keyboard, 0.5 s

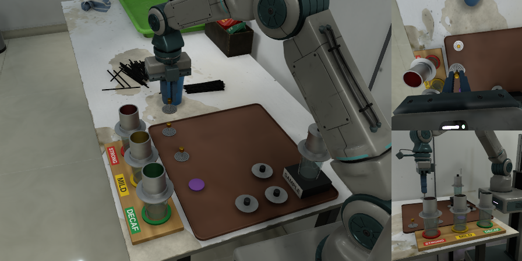R -63 571 850, 0 100 0, 94 0 34, 13. Camera 743, 1 63 78, 100 -2 0

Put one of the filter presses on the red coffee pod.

> a70 r48 s14 x3
